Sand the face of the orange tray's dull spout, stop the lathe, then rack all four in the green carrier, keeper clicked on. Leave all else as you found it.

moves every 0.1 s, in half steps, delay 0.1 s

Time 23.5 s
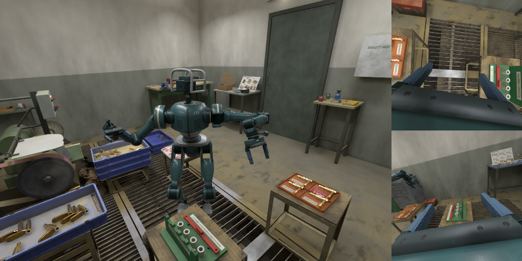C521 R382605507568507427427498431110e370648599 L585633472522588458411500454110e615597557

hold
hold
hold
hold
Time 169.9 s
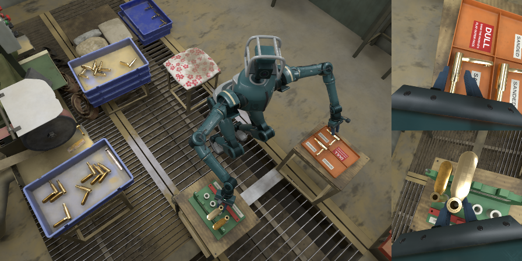C561 R539902334481588456408500540027e503832414 L766938482528587459417500444036e721843557

hold
R501498502499502503500 L500502500
R501502502497502503500 L499506498502500499500
R501506502497502503500 L499508496
R499508503 L499510496
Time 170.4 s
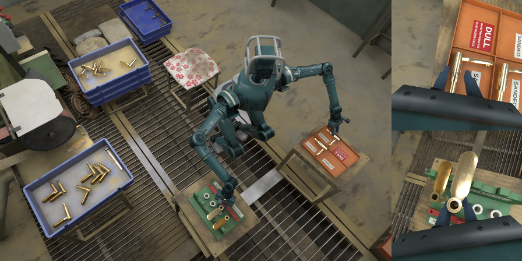C561 R539903334479587455409499541027e504833414 L766939482528587460417500444036e722844556

R499508503499502503500 L499510496
R499508503 L499510496
R501506502498500501500 L499508498
R501506502498500501500e498508501 L500510500
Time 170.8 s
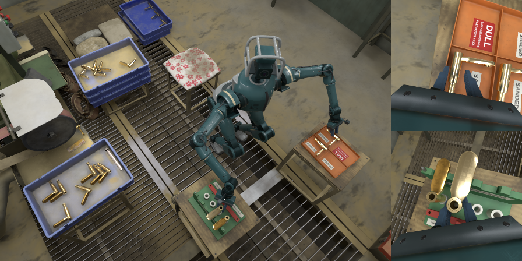C561 R539905334478587455409499541027e504833413 L765941481528587460417500444036e722844554

R500506500e498512501 L500510500
R498510501 L500510500
R500508500 L497508499
R501508502 L495506497
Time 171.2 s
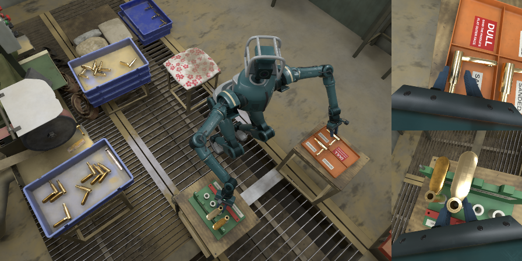C561 R539907334479586454409499542027e504835413 L765943481528587460418500443036e722845553

R501506502 L492504496
R501506502 L491506492
R500508500 L491506492501500502500
R498508501 L492506494501500502500
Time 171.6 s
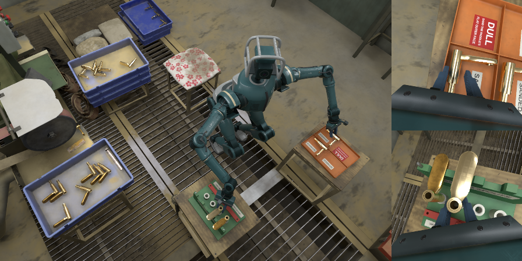C561 R539910334478586454409499542027e505836413 L764944480528587460418501443037e722846553

R498508501 L497502499
R501506502 L503504501
R501508502 L506506504
R499508503 L506508504
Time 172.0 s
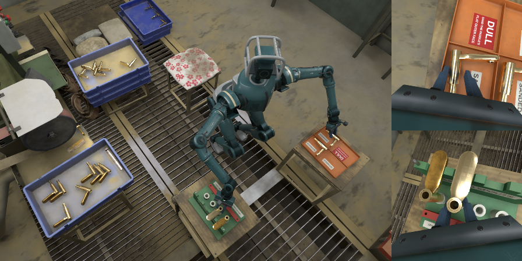C561 R539912334478586454409499542027e505836413 L764945481528587460418501443036e722846552

R498508501 L503508501
R498508501 L500508500
R499508503 L500508500
R501506502 L500508500
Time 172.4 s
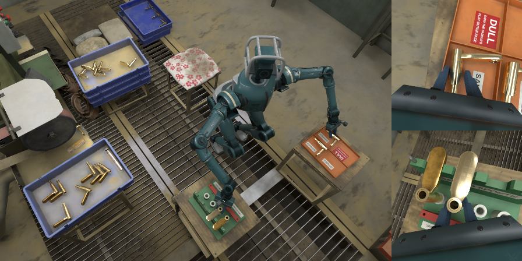C561 R539914334479586454409500542027e505837412 L765947481528587460418500443036e723847551

R501506502 L501508502
R499502503
hold
L500500500
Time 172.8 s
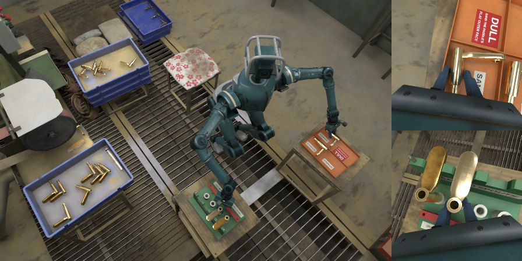C561 R539914334478586454409499542027e506837412 L765948481528587460418500443036e723847551

hold
hold
R500498500
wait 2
R500498500498500501500
hold
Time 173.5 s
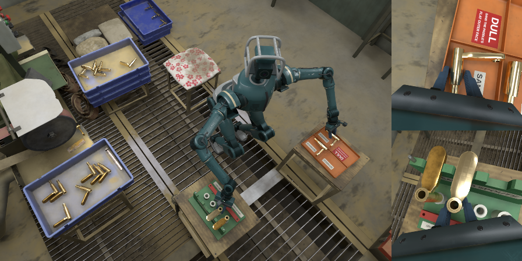C561 R539914334478586454409499542027e506837412 L765948481528587460418501443036e723847551

R500498500500500500500
hold
hold
R500500500500500500517 L500500500500500500463
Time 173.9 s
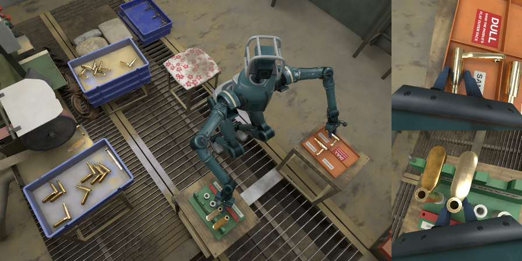C561 R539914334479586454409499542027e505837412 L765948481528587460418500443036e723847551

hold
hold
hold
R501498502
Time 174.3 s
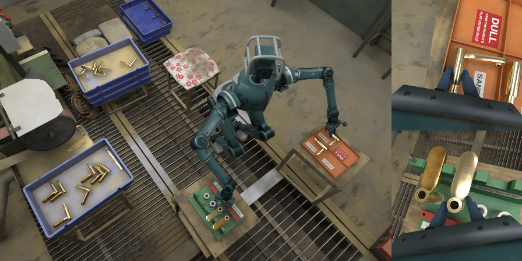C561 R539914334479586454409500542044e506837412 L765948481528587460418501443026e723847551

R501488504 L497488499
R502476508 L497476499
R504462511 L501460497
R509450516 L499450498
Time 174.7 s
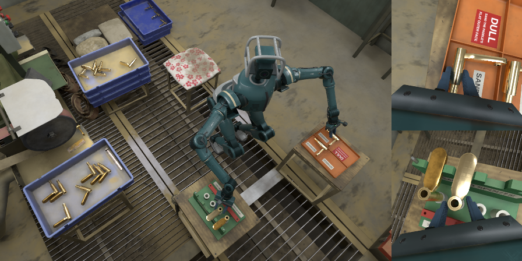C561 R539911335479586454409499542044e504836414 L764945481528588461418501443026e722846553

R524440524504504499500 L494436496497502499500
R541438535510510497500 L484428488495506497500
R564452542517516494500 L464434474494516496500
R578472546525518492500e548474472 L445448461494524494500
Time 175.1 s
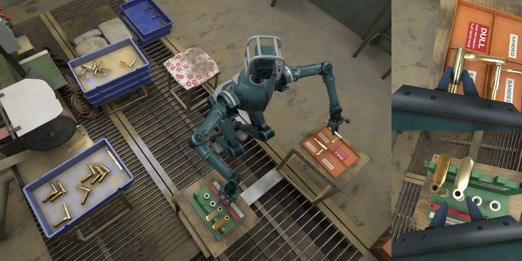C561 R546898341478589459411499546044e505833413 L762932480528587459416501446026e720843561

R586484546529520491500 L434460452491528492500
R587486548528522489500 L432466451491528492500
R587488550528522489500 L429470449491530492500
R585488548528522489500 L427472450491530492500
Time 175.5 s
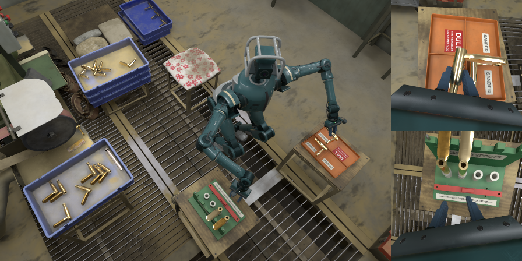C561 R564894352480596481419495559044e517829407 L748924470523583449407504464026e720842562

R587484548528522489500 L428470452491530492500
R587484548528522489500 L428470452491530492500
R587484548528520489500 L428470452491530492500e509494482
R587484548528520489500 L428472452491530492500e508492479
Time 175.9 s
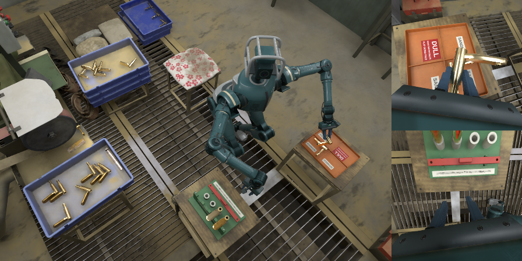C561 R583891362486599504429487569044e530829402 L733918459515579440401508486026e721842560

R587484548528522489500 L428470452489530493500
R589484547526522490500e560498491 L428472454491530492500
R589482547526522490500 L428470454491530492500
R589482547526522490500 L428470454491530492500
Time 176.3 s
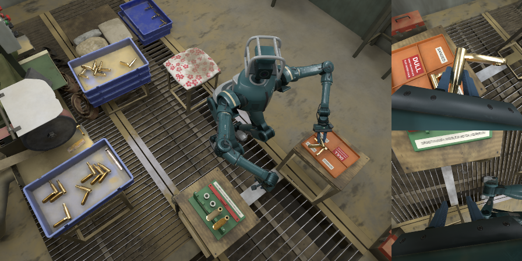C561 R602887372496597525440478577044e543829400 L718912449506574433401514508026e722841553

R589482547528520489500 L426472454491530492500
R589480547528520489500 L426470454491530492500
R589482547528522489500 L426470454491530492500e508492453
R590480545526522490500 L428470454491530492500e507488449
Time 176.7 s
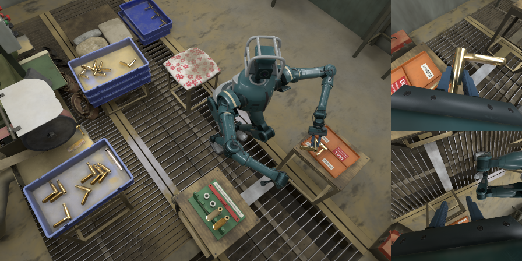C561 R621883382508590544450466580044e555832400 L702907439495570429406521528026e724840544

R590480545526522490500 L428470454492530494500e502486447
R590480545528522489500 L427470456492530494500e501488445
R587480543527522487500 L427472456491530492500
R587480543525522488500 L429470456491528492500
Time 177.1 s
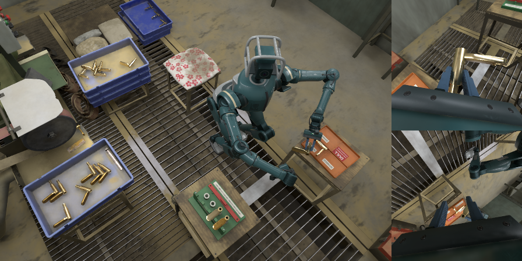C561 R641879392523578558460453579044e566835401 L686901429482567428417528547026e724838532

R581494550522518491500 L432472459492528494500e493480439
R572512553517514493500 L437474461492526494500e492474444
R549526547509508495500 L448478468492522496500e492478454
R529530539 L461482477495516497500e490486463
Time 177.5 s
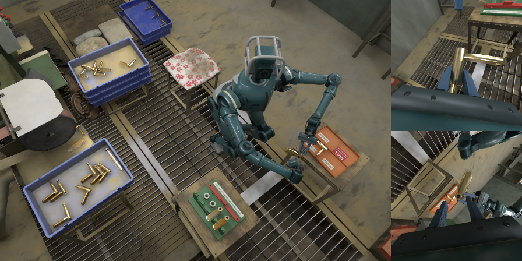C561 R657879403535567565466444576044e572840403 L672896420471564429429536561026e723833520

R513524521 L479490488497508499500e493492479
R504508507500500500500
L498496501
hold
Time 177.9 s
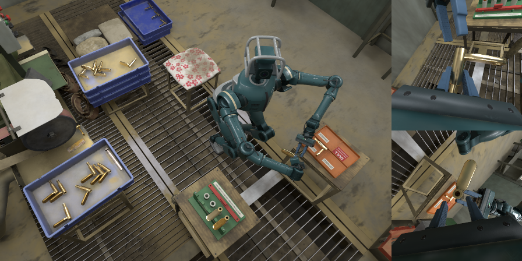C561 R660883407536567565467444576044e572841403 L668894418468564430433538564026e722832517

hold
hold
R509508514507498502500
R518518530514496504500
R522526537514496504500
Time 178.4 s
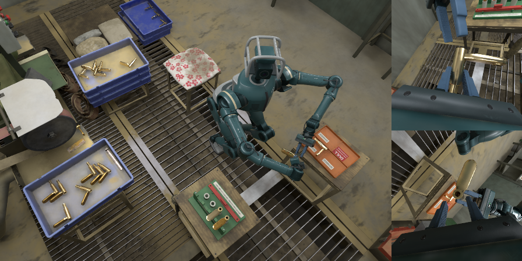C561 R661884409534565568467441573044e575844404 L668894418468564430433538564026e722832517

R520526536511498501500
R516524531
R512520525
R509518522
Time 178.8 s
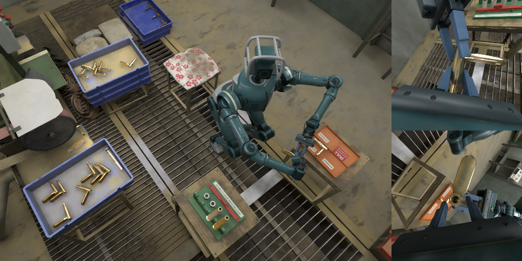C561 R665890416533561573466436569044e578847406 L668894418468564430433537564026e722832517

R508516518
R506508511
R501502504
hold
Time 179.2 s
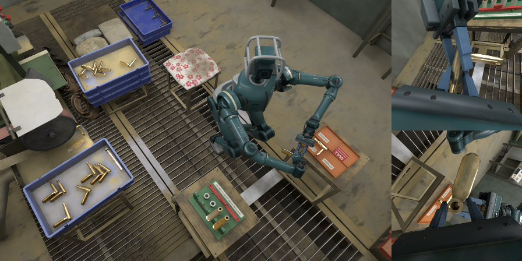C561 R666892419533561572466436569044e578849406 L668894418468564430433537564026e722832517

hold
hold
R500500500500500500460
R500500500500500500460
R500500500500500500461
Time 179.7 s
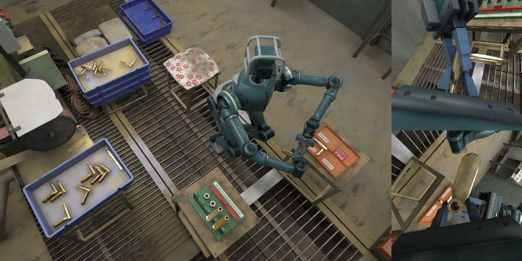C561 R666892419533561573466436569030e578849406 L668894418469564430433537564026e722832517

hold
L503498501499500503500
hold
hold
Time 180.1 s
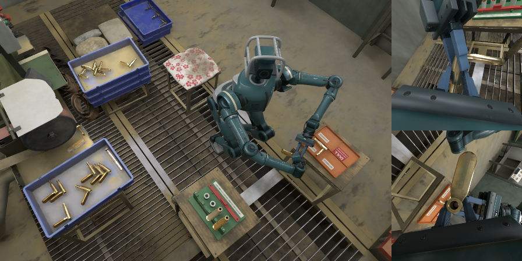C561 R666892419533561573466436569027e579849406 L668894418468563430433538564026e722832517

hold
L500498500500498500510
hold
L501500502
hold
